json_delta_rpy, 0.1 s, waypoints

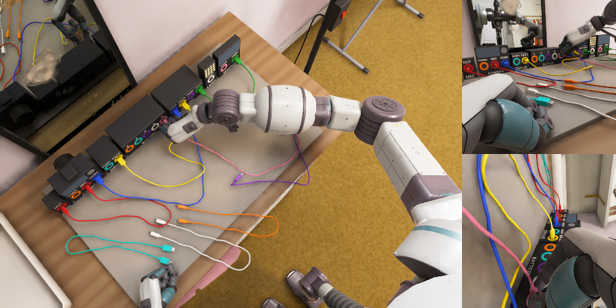R 841 -81 65, 77 6 -63, -5 100 3, 0, tips 23 46 153, 24 71 155, 9 56 79. L 484 238 -6, 14 -55 -82, -94 18 -29, 0, tips 46 -81 125, 29 -56 79, 8 -50 80. Base. Camera 374 84 1095, 22 -22 -95, -70 -71 0

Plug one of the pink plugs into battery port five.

{"right": {"position": {"x": 9.4, "y": -0.1, "z": -2.8}, "rotation": {"roll": -0.1, "pitch": 0.0, "yaw": -0.1}, "thumb": {"thumb_x": 3.0, "thumb_y": 21.9, "thumb_z": -8.0}, "index": {"index_x": 4.0, "index_y": -22.1, "index_z": -8.0}, "middle": {"middle_x": 0.0, "middle_y": 0.0, "middle_z": 0.1}}, "left": {"position": {"x": 0.9, "y": -0.4, "z": -10.0}, "rotation": {"roll": -0.9, "pitch": 0.4, "yaw": 0.0}, "thumb": {"thumb_x": -4.0, "thumb_y": 0.2, "thumb_z": 0.9}, "index": {"index_x": -1.0, "index_y": 0.0, "index_z": 0.0}, "middle": {"middle_x": 0.0, "middle_y": 1.1, "middle_z": 2.9}}, "base": {"forward": 0.1, "left": 0.1, "turn_left": 0.0}}
